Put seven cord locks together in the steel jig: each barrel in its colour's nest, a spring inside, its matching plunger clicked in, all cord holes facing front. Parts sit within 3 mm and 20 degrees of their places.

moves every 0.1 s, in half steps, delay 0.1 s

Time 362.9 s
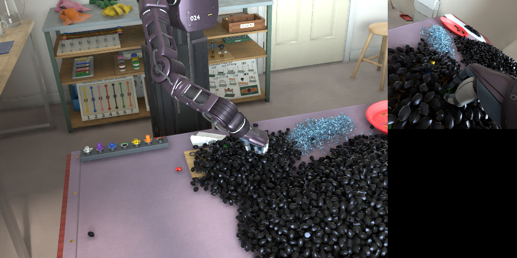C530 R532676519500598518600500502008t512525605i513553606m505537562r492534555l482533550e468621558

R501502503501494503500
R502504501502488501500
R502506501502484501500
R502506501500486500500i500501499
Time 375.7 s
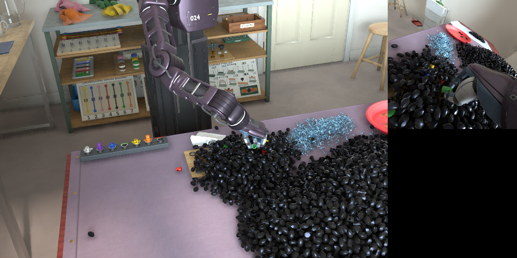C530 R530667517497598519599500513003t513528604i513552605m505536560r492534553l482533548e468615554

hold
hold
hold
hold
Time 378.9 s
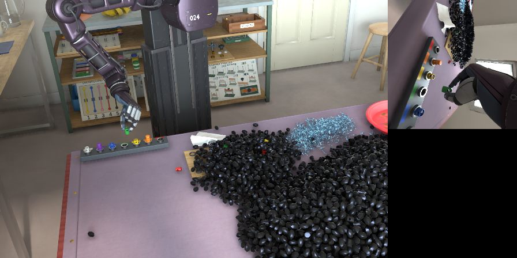C530 R429663545473569433592498461003t513528604i513552605m505536560r492534553l482533548e392571571

R490532504495504502500
R500518500
hold
hold
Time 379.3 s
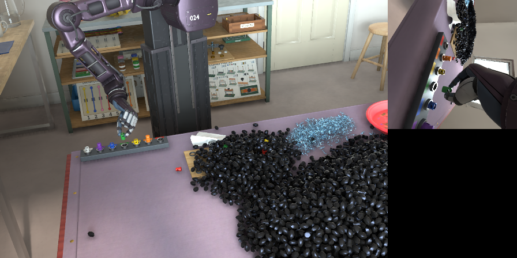C530 R427667545472567431592498460003t513528604i513552605m505536560r492534553l482533548e390577574

hold
hold
hold
R503500499
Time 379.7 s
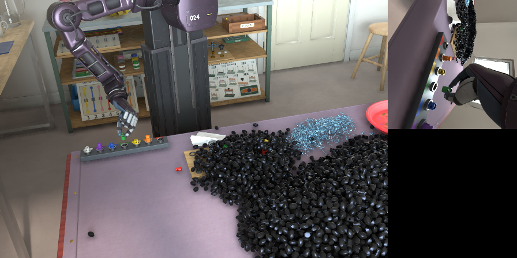C530 R427667545472567432592498460003t513528604i513552605m505536560r492534553l482533548e390577574

hold
hold
hold
hold
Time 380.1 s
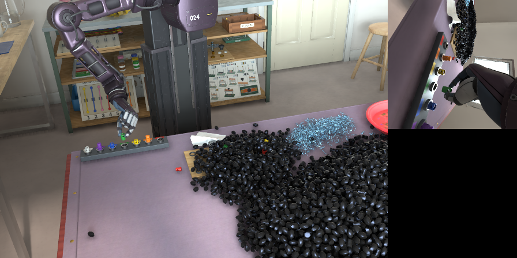C530 R427667545472567432592498460003t513528604i513552605m505536560r492534553l482533548e390577574

hold
hold
hold
hold
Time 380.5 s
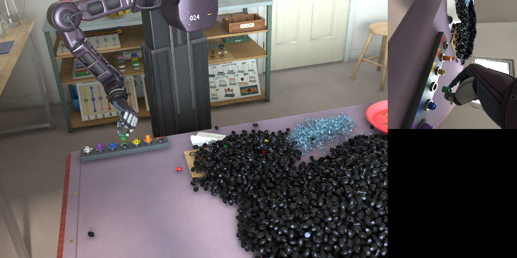C530 R427667545472567432592498460003t513528604i513552605m505536560r492534553l482533548e390577574

hold
hold
hold
hold
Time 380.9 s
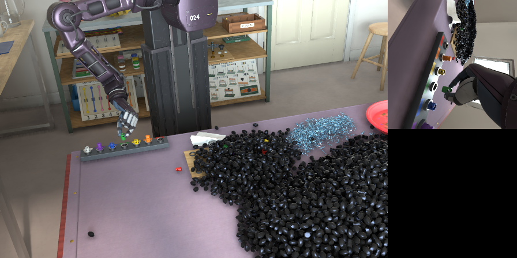C530 R427667545472567432592498460003t513528604i513552605m505536560r492534553l482533548e390577574

hold
hold
hold
hold
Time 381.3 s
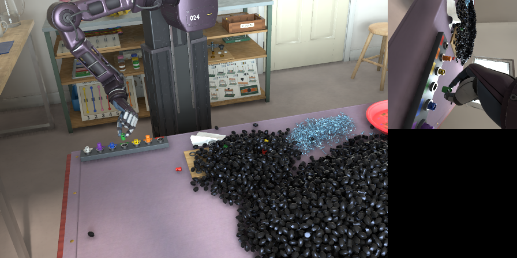C530 R427667545472567432592498460003t513528604i513552605m505536560r492534553l482533548e390577574

hold
hold
hold
hold
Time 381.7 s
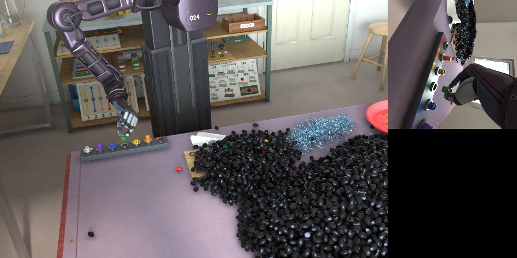C530 R427667545472567432592498460003t513528604i513552605m505536560r492534553l482533548e390577574

hold
hold
hold
hold
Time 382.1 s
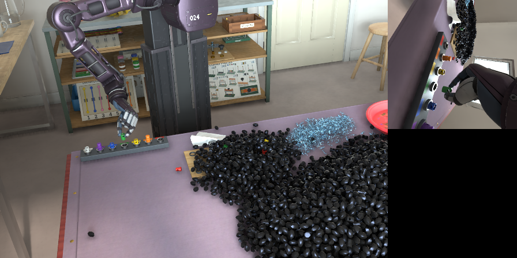C530 R427667545472567432592498460003t513528604i513552605m505536560r492534553l482533548e390577574

hold
R503508499501500498500
R501514498502500496500
R501516498
R503514499
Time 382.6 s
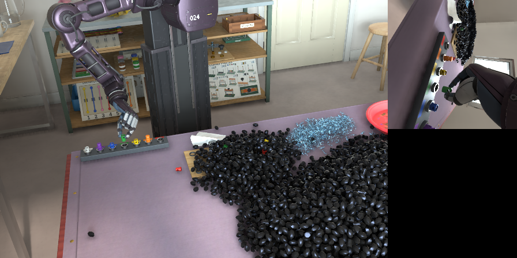C530 R427669545473568432592496460003t513528604i513552605m505536560r492534553l482533548e390579575

R502514501
R502512501
R502510501
R502508501
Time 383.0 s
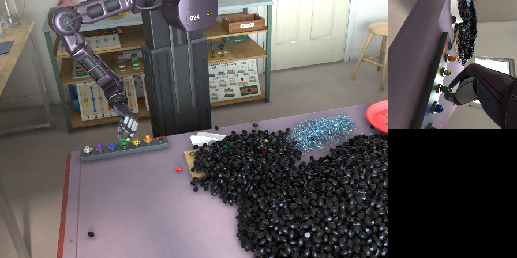C530 R427672545473568432592496460003t513528604i513552605m505536560r492534553l482533548e389581576

R502508501
R502506501
R502506501
R502506501
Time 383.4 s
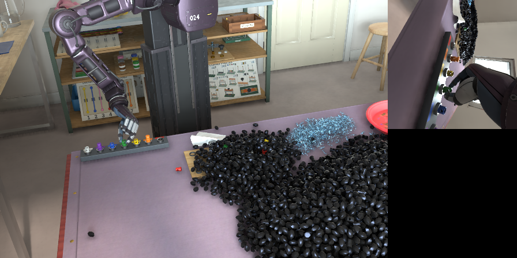C530 R427674545473568432592496460003t513528604i513552605m505536560r492534553l482533548e389583577

hold
Rt500502500i500499500
Rt500501500
Rt500499500i500501500
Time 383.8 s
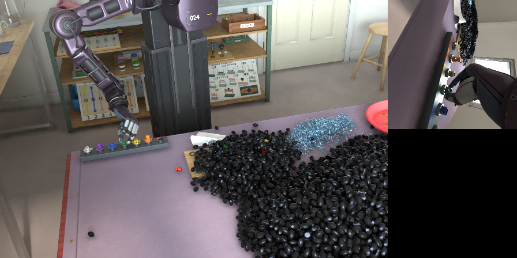C530 R427674545473568432592496460004t513528604i513552606m505536560r492534553l482533548e389584578

Rt500497500i500502500
hold
hold
Rt500499500m500500501r500500501l500500501
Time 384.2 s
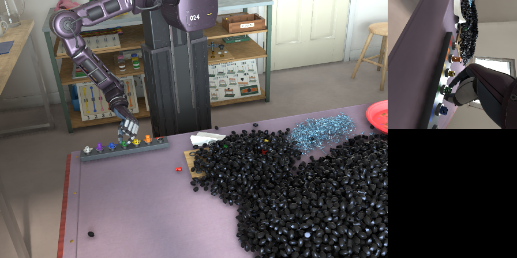C530 R427674545473568432592496460007t513526604i513554606m505536560r492534553l482533548e389584578

Rt500499500m500500502
Rt500499500r500500502
Rl500500501
Rt500499500m500500501
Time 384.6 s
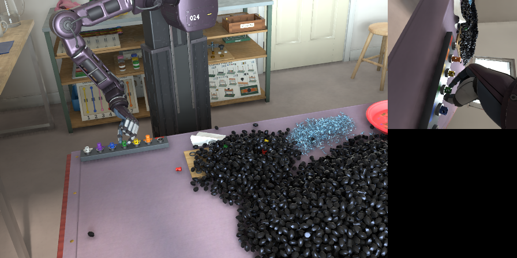C530 R427674545473568432592496460008t513525604i513554606m505536562r492534555l482533549e389583578

hold
hold
hold
hold
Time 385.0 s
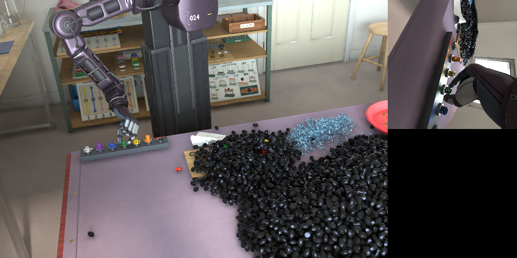C530 R427674545473568432592496460009t512524604i513554606m505536562r492534555l482533550e389583578

hold
hold
hold
hold
hold
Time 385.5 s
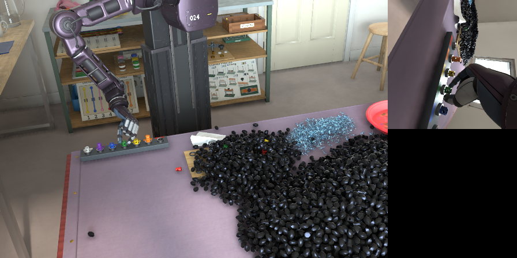C530 R427674545473568432592496460009t512524604i513554606m505536562r492534555l482533550e389583578

hold
hold
hold
hold
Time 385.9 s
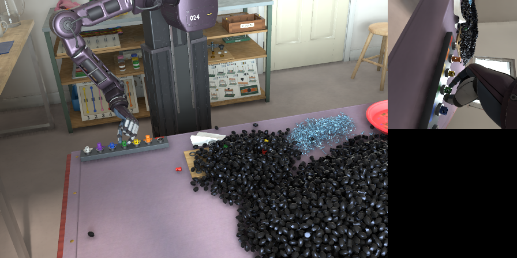C530 R427674545473568432592496460009t512524604i513554606m505536562r492534555l482533550e389583578

hold
hold
hold
hold
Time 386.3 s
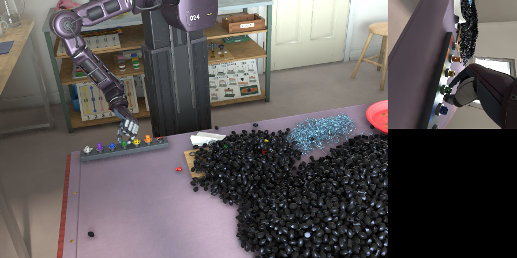C530 R427674545473568432592496460009t512524604i513554606m505536562r492534555l482533550e389583578

hold
hold
hold
hold
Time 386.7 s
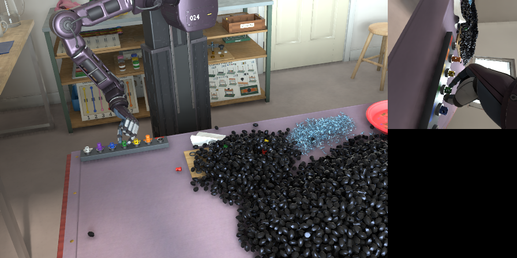C530 R427674545473568432592496460009t512524604i513554606m505536562r492534555l482533550e389583578

hold
hold
hold
hold
